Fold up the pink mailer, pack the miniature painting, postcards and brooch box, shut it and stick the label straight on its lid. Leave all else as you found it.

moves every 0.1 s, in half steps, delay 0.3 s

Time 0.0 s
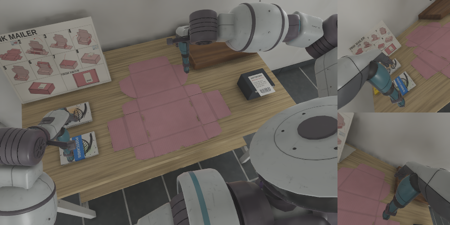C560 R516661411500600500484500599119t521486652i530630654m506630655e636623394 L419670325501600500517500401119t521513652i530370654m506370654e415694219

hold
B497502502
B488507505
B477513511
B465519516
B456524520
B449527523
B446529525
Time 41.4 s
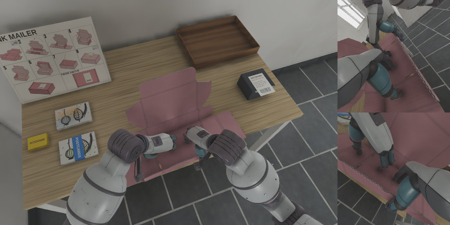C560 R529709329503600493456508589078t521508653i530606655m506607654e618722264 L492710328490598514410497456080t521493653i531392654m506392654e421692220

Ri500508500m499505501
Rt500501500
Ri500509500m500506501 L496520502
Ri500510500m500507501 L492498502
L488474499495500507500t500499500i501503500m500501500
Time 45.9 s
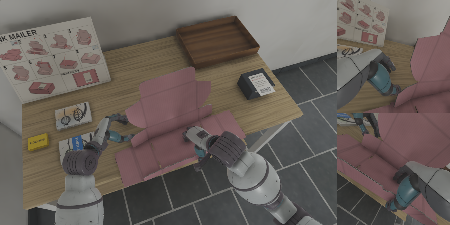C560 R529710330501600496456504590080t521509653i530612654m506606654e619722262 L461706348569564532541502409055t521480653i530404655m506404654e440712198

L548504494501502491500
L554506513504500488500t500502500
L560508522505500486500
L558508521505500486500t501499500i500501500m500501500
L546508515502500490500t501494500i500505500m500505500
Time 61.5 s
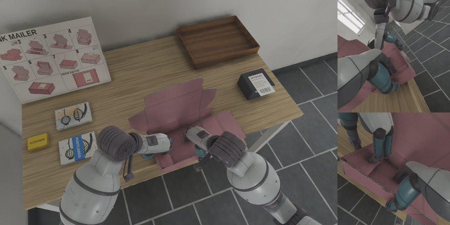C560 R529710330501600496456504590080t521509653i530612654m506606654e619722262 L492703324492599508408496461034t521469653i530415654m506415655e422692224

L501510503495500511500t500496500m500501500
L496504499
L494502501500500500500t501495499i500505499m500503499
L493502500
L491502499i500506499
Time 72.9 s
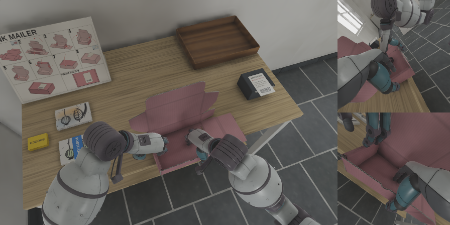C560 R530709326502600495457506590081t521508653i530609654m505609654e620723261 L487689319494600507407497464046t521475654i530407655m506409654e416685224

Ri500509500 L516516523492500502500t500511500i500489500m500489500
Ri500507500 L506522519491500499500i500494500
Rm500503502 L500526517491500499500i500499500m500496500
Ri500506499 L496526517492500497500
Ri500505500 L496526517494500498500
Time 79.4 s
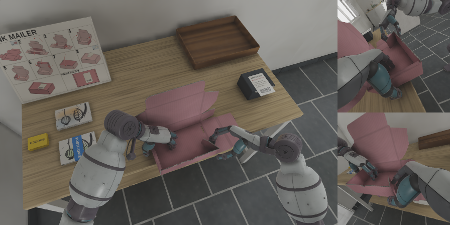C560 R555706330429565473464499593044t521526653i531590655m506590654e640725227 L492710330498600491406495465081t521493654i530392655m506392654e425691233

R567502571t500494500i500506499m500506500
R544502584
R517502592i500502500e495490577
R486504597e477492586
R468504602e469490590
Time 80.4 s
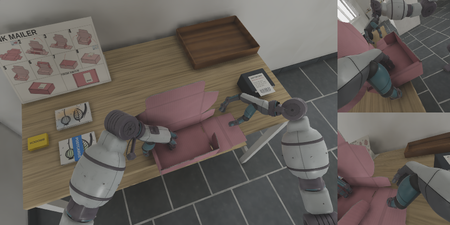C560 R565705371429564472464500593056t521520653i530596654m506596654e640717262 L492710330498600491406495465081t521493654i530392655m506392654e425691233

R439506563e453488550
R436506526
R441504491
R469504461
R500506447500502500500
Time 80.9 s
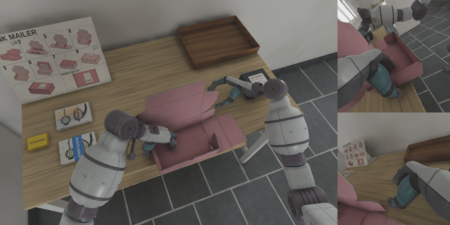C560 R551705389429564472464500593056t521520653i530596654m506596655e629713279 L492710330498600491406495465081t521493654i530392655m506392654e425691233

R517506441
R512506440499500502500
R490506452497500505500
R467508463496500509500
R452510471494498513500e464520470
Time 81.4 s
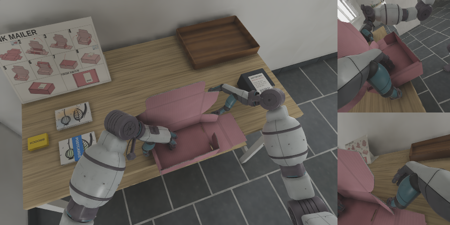C560 R550705375428564474465499594056t521520653i530596654m506596654e632718267 L492710330498600491406495465081t521493654i530392655m506392654e426691233

R444512476493498514500e455520474
R439510482494500513500
R440510488496500509500
R443508497t501500501
R449508506
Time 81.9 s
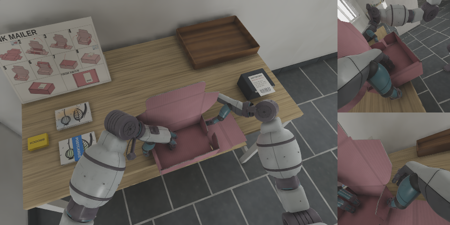C560 R537706366422555471465500594056t521519653i530596654m506596654e624723259 L492710330498600491406495465081t521493654i530392655m506392654e425691233

R469506510t502501501 Lm498478502
hold
Rt501502500
hold
hold
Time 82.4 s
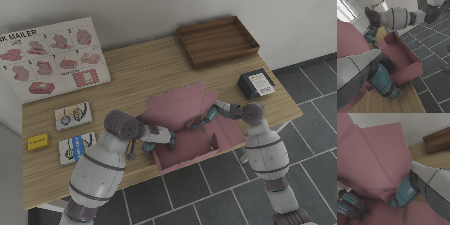C560 R527707365421554470464500593057t522519654i530596654m506596654e618724259 L492710330498600491406495465081t521493654i530392655m506392654e425691233

Rt500502499
R500506507
R499506509t500502499
R499506509
hold
hold
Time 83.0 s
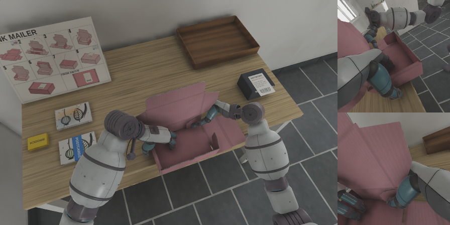C560 R527707365421554470465500594056t522519653i530596654m506596654e617724260 L492710330498600491406495465081t521493654i530392655m506392654e425691233

R519504504t499503499
R539504503t499503500
R549504503 Lm497479502
R551504504
R559502509501500496500e533494498
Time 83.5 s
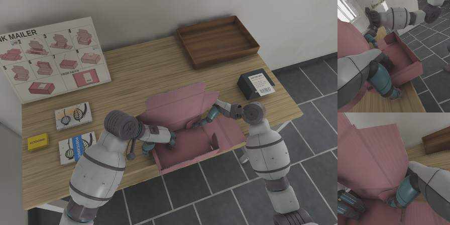C560 R531707366421554470465500594055t522521653i530596654m506596654e620723259 L492710330499600491406495465081t521493654i530392655m506392654e425691233

R569500513504500488500t500499500e541488507
R578496520505500482500e555482516
R579496523505500482500t500498500e557478520
R551498518504500488500
hold
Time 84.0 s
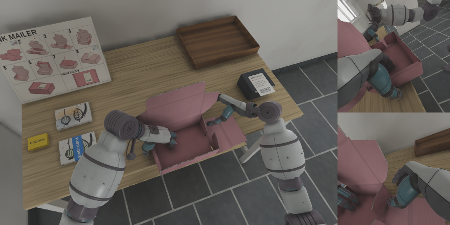C560 R548706367425560472465500594055t521521653i530596654m506596654e631721259 L492710330499600491406495465081t521493654i530392655m506392654e426691233

R498504503
R498504503
hold
hold
R526494479513492499500t500503500i500497500m500496500
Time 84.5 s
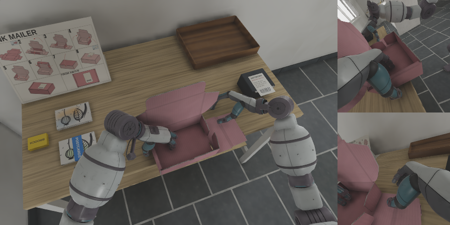C560 R555706369428565474465500594056t521520653i530596654m506596654e636719261 L492710330498600491406495465081t521493654i530392655m506392654e426691233

R554484454527484499500t500507500i500493500m500493500
R565478445532482500500t500510500i500490500m500490500
R562476446532484500500t500504500i500496500m500495500e545500441
R559480446532484500500t500503500i500496500m500495500e538500439
R555486448532484500500t500503500i500497500m500498500e535500439
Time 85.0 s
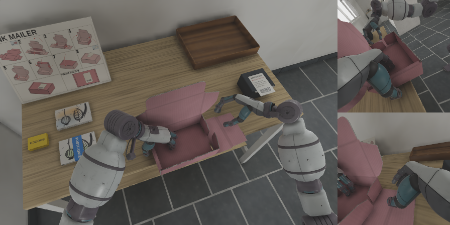C560 R564702361431569478457485589044t521526653i530590654m506590655e644719253 L492710330499600491406495465081t521493654i530392655m506392654e426691233

R550492452531482504500t500499500i500501500m500499500e524500441
R541502455529482508500t501507499i500495499m500497499e509504441
R530512460528482512500t500501500i500499500m500499500
R522520464526482515500t500504500i500498500m500499500
R520522465526480515500t501511498i500494499m500497499
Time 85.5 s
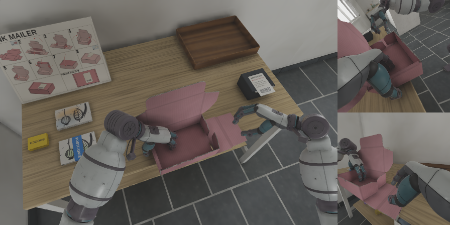C560 R579698347432572491446459574037t521529653i530587654m506585654e651719236 L492710330498600491406495465081t521493654i530392655m506392654e425691233

R521522466527480517500t500499500i500501500m500501500
R520524465526482518500
R518524466526482518500i500504501
R518524466526480515500
R518524466526480515500
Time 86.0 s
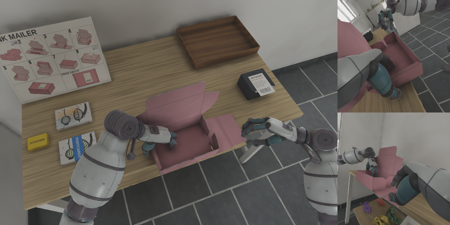C560 R584702336423563497444434550030t522534652i530584654m506584654e646722223 L492710330498600491406495465081t521493654i530392655m506392654e426691233

R518524466526480515500
R518524466527482517500
R514532469525482517500
R508544474521480519500
R495566482517478524500
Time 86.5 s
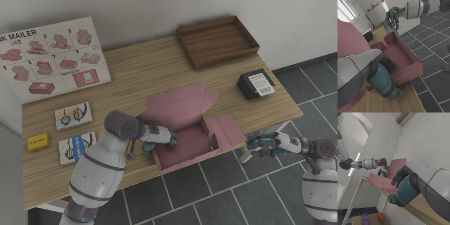C560 R589707326415552499449417522034t521531653i530585655m506585654e641724218 L492710330498600491406495465081t521493654i530392655m506392654e426691233

R484588489513478526500e481508524
R473600493509478526500e496502531 Lm498478502
R465600498506480523500e505498538
R445582506504488515500e501498537
R426564515e479504530
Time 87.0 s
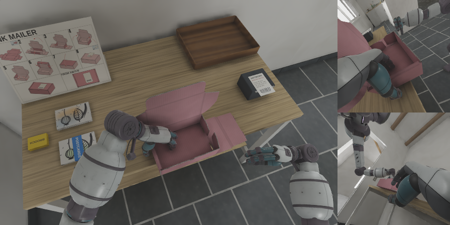C560 R587725319406532490468405500034t521531653i530585655m506585654e636726222 L492710330498600491406495465081t521493654i530392655m506392654e425691233

R421542526500498500500e464508531
R427528535
R441510549
R452498555e487498550
R474496538e504496532
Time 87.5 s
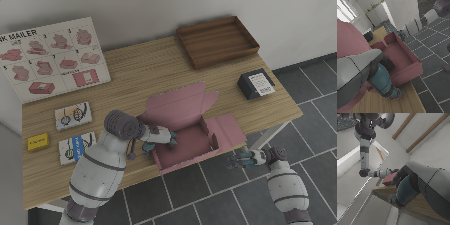C560 R568739323404524484476403496034t521531653i530585655m506585654e629727231 L492710330498600491406495465081t521493654i530392655m506391654e425691233

R491500516
hold
hold
hold
hold
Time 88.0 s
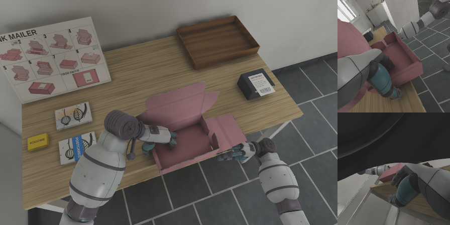C560 R562738330405525484475403496034t521531653i530585655m506585654e628727238 L492710330498600491406495465081t521493654i530392655m506392654e425691233

R510480507500500493500
R518458510501500484500 Lm497479502
R522446510502500480500
R520448509503500478500
R518446510504500473500
R514444507504500469500
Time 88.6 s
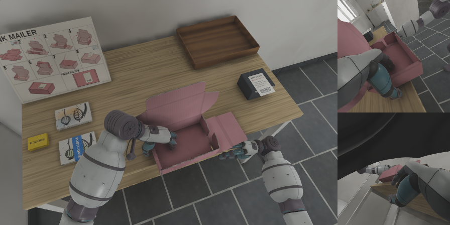C560 R564732331407533485467406495034t521531653i530585655m506585654e634726237 L492710330499600491406495465081t521493654i530392655m506392654e425691233

R507446505506500467500m500502501
R499450504507498466500
R493454503507498466500m500503501
R489454505507496466500
R484456509504494466500m500502500
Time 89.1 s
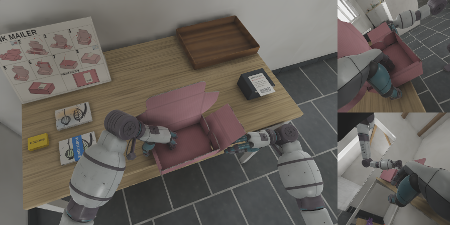C560 R568718332420558487442419491034t521530653i530585655m506584654e649720240 L493710330498600491406495465081t521493654i530392655m506392654e425691233

R479458512506492467500
R475462519507492466500
R472464527507492469500
R473472535503490485500
R476478542498488503500m500501500 Lm498479502
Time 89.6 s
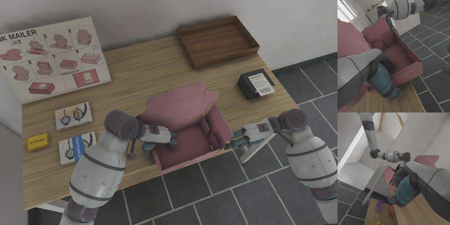C560 R566707333444582488420442482035t521530653i530585655m506586655e659711256 L493710330498600491406495465081t521493654i530392655m506392654e425691233

R479482544495488511500
R479482544496488512500
R476480535498490510500
R471476524500492510500
R469474513503496509500
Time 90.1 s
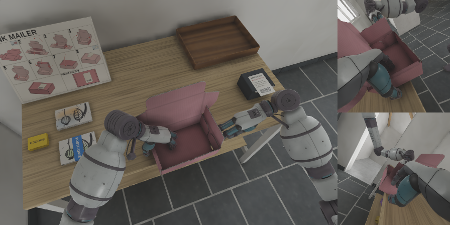C560 R559699342450585483419447473035t521530653i530585655m506585654e653707273 L492710330498600491406495465081t521493654i530392655m506392654e425691233

R466474500504500508500
R460482491504500505500
R456492489506500502500
R469510493511502491500
R482524497516504480500i500506501
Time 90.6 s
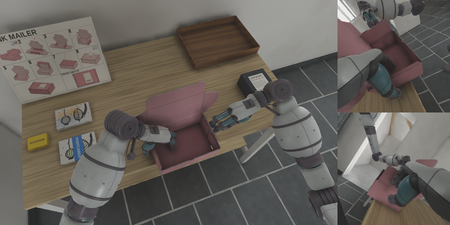C560 R551691345444581482425441469033t521530653i530583654m506585654e646707278 L493710330498600491406495465081t521493654i530392655m506392654e425691233

R490526500515504474500i500506501m500499500
R491526503512502472500i500504501
R489524502511502471500
R489522502512504469500
R489520502513504470500
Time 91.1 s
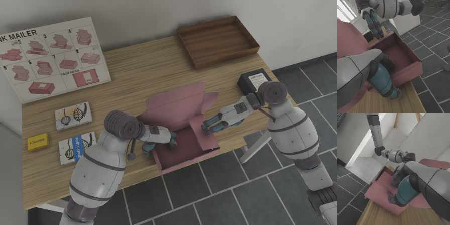C560 R546694343456589493418456464035t521530653i530586654m506586654e647705281 L492710330498600491406495465081t521493654i530392655m506391654e425691233

R492518502511504474500i500498500
R495514504505502482500
hold
Ri500498500
hold
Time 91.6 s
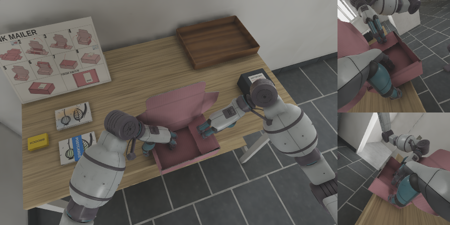C560 R544698343480598504409483463035t521530653i530587655m506585654e649700287 L492710330498600491406495465081t521493654i530392655m506391654e425691233

R501508506i500498499 Lm498480502
R497516505502502490500
R495524504508502479500
R493526503509502472500
R492526502509504472500
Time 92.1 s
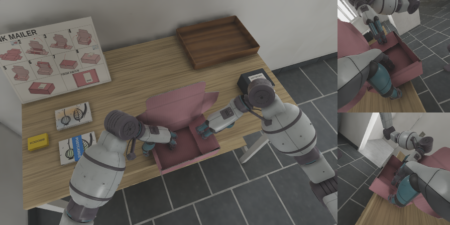C560 R544699343484599505408487463035t521530653i530585654m506586654e649699288 L492710330498600491406495465081t521493654i530392655m506391654e425691233

R491526503509504472500
R492526504509502472500e478492521
R493526503509502472500
R492524502510502475500t500501500i500501500m500498500
R498518503506502485500t500504500m500495500
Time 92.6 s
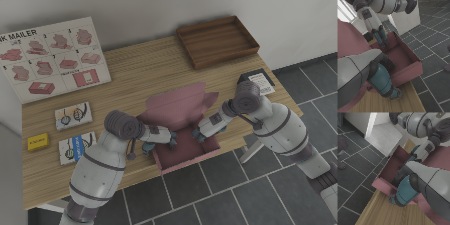C560 R543705343510598515407514466035t521530653i530585654m506585654e645696295 L492710330498600491406495465081t521493654i530392655m506391654e426691233

Ri500502500m500499500
R505504506m500501500
R507504505t500503500
R508504506i500501501 Lm498481503
R512504508t500503500i500501500
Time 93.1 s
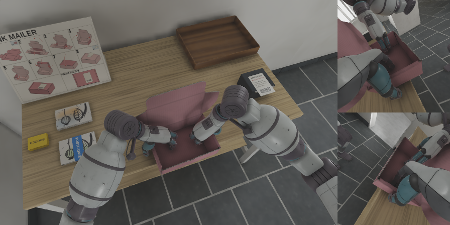C560 R543708342522596519409527468032t522534653i530587654m506585655e642695297 L492710330499600491406495465081t521493654i530392655m506391654e426691233

R513504509t500503500 Lm498482503
R513506509m500498499 L503530502490500508500
R510506510t500502500i500501500 L502532501
R509504508499500502500t499502500 Lm499487502
R507502507498500503500m500499499 Lm499489502
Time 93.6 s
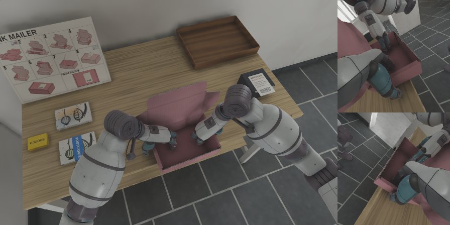C560 R545707343521596519409527468031t522538653i530589654m506588655e644694297 L493710330499600491406496465083t521493654i530392655m505387655e426691233

R507502507497500505500t500502500
R505500506497500505500t500502500m500499499 Lm499491502
R505498506497498508500i500499500m500499500 Lm499492501
R505498506497498508500t500502500i500499500 Lm499493501
R504498505497500508500 Lm500494501
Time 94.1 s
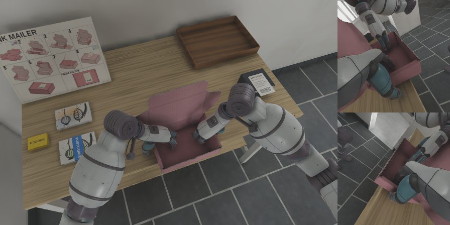C560 R546707344518597518408523468030t521540653i530592655m505591655e646694296 L493710330500600491406497465084t521493654i530392655m505386655e426691233

R503498507497500508500i500499500m500499500 Lm500495502
Rt500502501
R502500504498500503500 Lm499496503
Rt500502500 Lm499497503
Rt500504500 Lm499498503
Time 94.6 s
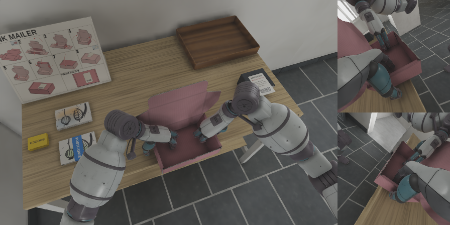C560 R547706344512598516407516466029t522542653i530593655m505591655e648695294 L493710330499600491406496465083t521493654i530392655m506387654e426691233

R499504504t500505500
Rt500503500 Lm500499503
Rt500501499i500498499m500498499 Lm500499503
R502502504499500502500t501513495i500489498m501493498 Lm500500503
R502500504498500503500t503525489i500481496m501489497 Lm500500503
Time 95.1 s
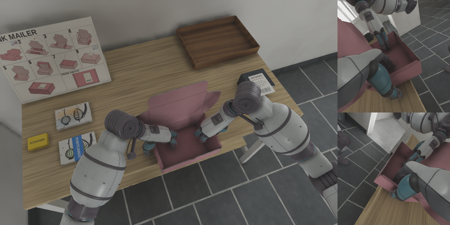C560 R547706344511598515407515466025t522546654i530593655m505591655e648695294 L493710330499600491406496465083t521493654i530392655m505388654e426691233

R502498504t504532485i500477494m501487496 Lm500501503
R502498504499500502500
R502496504498500503500i499480495 Lm500501503
Lm499501503
R494494501t502523489m500495499
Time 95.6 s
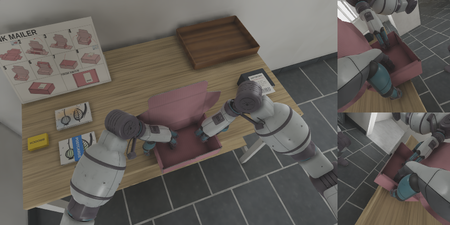C560 R548706344509599514407513466012t523552651i530585653m506585653e649695293 L493710331500600491406496465082t521493654i530392655m506389654e426691233

Rt502523489i500487496 Lm499500503
Rt502524489 Lm499501503
Rt502525488i500486496m500494498
R492500502499498504500
R490508500499498509500t502525488i500485496
R488514499499500504500
R488522499502500494500 Lm500500502
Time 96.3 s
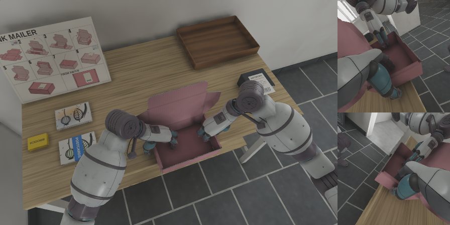C560 R548706345507599513407512466004t523556651i530581653m506581653e649695292 L494710331499600491406496465081t521493654i530392655m506391655e426691233

R488528499502500487500
R487534498504502483500t503526487
R488540499505502482500
R488540499505502482500 Lm501499503
R490532500503500485500
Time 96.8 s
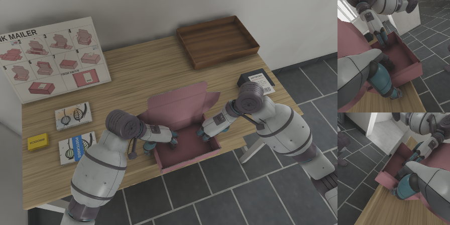C560 R547707344510598515407514466004t522555651i530579653m506579652e648695293 L493710330499600491406496465081t521493654i530392655m505392654e426691233

hold
hold
R497520501497500505500 L501498484500500510500
R499516502494500513500 L506464470511502512500e486496488
R502512501493498517500 L510436465516502511500m501500500
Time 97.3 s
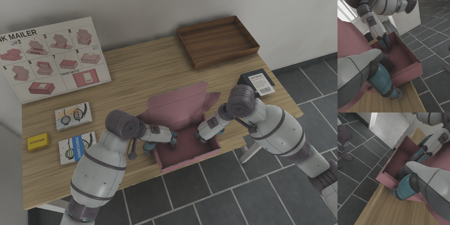C560 R547710344519596518409525468004t522553652i530577652m506578651e646694295 L493710330499600491407496465081t521493654i530392655m505391654e426691233

R504508501493498517500 L512422469520502509500m500501498
R504504501493498517500 L513422468521502508500
R501500506493500517500 L504430466520502506500m500500498
R493500524i499485495m500493498 L465456466512502501500m500500499
R482500546 L425484465502502497500
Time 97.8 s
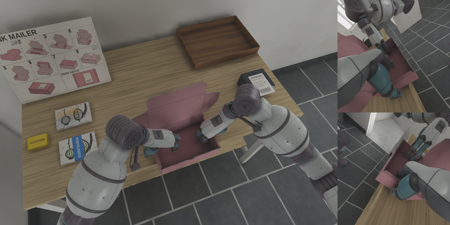C560 R547710344506599513406510466004t522555651i530579653m506579652e650697290 L495696324491599507407494465081t521493654i530392655m506391656e421689229

R476502559500500500500 L400498465497502493500
R477502562e459494530 L397498465497500493500
R481500560 L403498464497500493500
R482500558501502498500t503520491i500488496m500494498 L406498464498502496500
R483502556t501507498i500496499m500498500 L406498471498502496500e471474433
